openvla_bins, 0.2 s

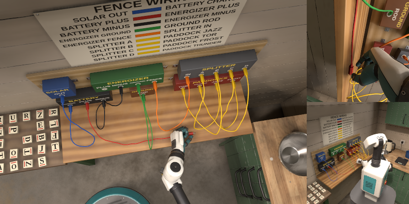R 161 145 1275, 72 -27 64, -51 -84 21, 12, tips 15 27 124, 15 66 125, 7 43 74, -10 40 66, -22 40 59. Base. Camera 1293, 0 -27 -96

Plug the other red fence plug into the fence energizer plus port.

128 131 136 128 128 128 33 128 128 128 128 128 128 128 128 128 128 128 128 128 128 128 128 128 128
